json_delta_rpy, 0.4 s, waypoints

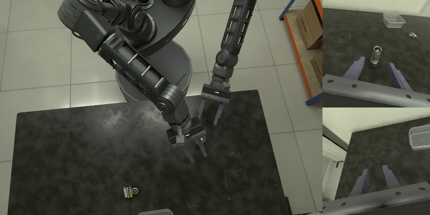R 606 -452 267, 63 -15 -76, -46 -86 -21, 36. L 557 -280 126, 31 -74 -60, -92 -39 0, 60. Camera 562 -594 1064, -19 24 -95, 78 63 0

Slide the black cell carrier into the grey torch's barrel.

{"done": true}
